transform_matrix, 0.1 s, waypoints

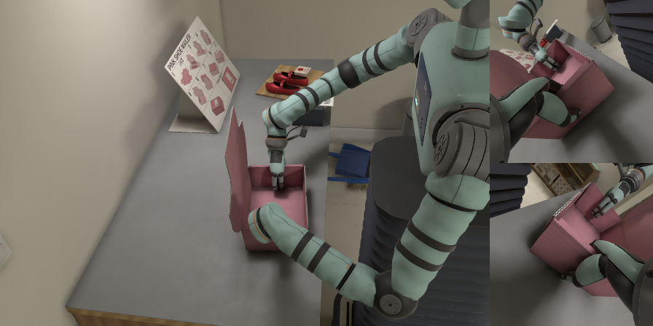R 416 -90 16, 0 -9 -100, 1 100 -9, 4, tips 12 32 104, 18 47 106, 3 49 105. L 388 149 41, 0 -1 -100, -12 99 -1, 11, tips 13 -32 101, 18 -55 104, 4 -56 104. Base. Camera 255 884 937, 20 -74 -64, -98 -19 -8
right matrix: -1.000 0.013 0.005 0.416 0.013 0.996 -0.085 -0.090 -0.006 -0.085 -0.996 0.016; gripper: 0.004; thumb: 0.012 0.032 0.104; index: 0.018 0.047 0.106; middle: 0.003 0.049 0.105
left matrix: -0.992 -0.123 0.001 0.388 -0.123 0.992 -0.006 0.149 0.000 -0.006 -1.000 0.041; gripper: 0.011; thumb: 0.013 -0.032 0.101; index: 0.018 -0.055 0.104; middle: 0.004 -0.056 0.104
base: 0.000 0.000 0.000

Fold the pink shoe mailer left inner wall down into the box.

right matrix: -1.000 0.010 0.000 0.417 0.010 0.997 -0.078 -0.092 0.000 -0.078 -0.997 0.012; gripper: 0.000; thumb: 0.018 0.062 0.087; index: 0.015 0.022 0.092; middle: 0.004 0.038 0.099
left matrix: -0.991 -0.130 0.011 0.387 -0.131 0.991 -0.009 0.151 -0.010 -0.011 -1.000 0.031; gripper: 0.000; thumb: 0.015 -0.049 0.094; index: 0.017 -0.037 0.097; middle: 0.003 -0.044 0.101
